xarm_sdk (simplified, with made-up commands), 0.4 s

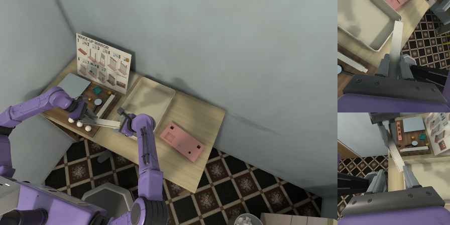R 493 -77 1086, 1 71 -70, 100 -1 1, 51. L 493 80 1029, 2 -55 -83, -93 -31 18, 27. Base. Camera 236 -387 1935, 43 11 -89, 33 -94 4
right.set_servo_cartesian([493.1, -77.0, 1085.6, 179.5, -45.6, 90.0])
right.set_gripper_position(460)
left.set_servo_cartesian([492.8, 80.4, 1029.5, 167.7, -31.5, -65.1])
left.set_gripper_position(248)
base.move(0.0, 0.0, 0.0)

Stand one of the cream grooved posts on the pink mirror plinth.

right.set_servo_cartesian([490.2, -66.2, 1083.4, 179.9, -45.3, 90.1])
left.set_servo_cartesian([489.3, 39.1, 1041.6, 179.7, -44.6, -89.4])
left.set_gripper_position(157)
